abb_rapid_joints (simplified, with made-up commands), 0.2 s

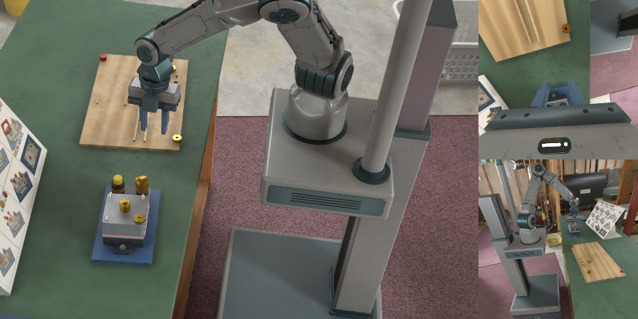R joints -68 35 -64 126 46 47 68, 437 111 143, 0 2 -100, -100 8 0, 37. Torso joints 511. Base. Camera 194 1416 1286, 2 -73 -68, -99 -10 8
MoveAbsJ [-67.9,34.9,-63.8,126.1,46.2,46.8,67.9], v10, fine, tool0;
g_MoveTo 37.0;
Set_torso [511.0];
Set_base [0.0,0.0,0.0];

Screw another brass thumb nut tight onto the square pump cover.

MoveAbsJ [-58.6,33.3,-61.5,128.0,45.5,43.9,50.1], v300, fine, tool0;
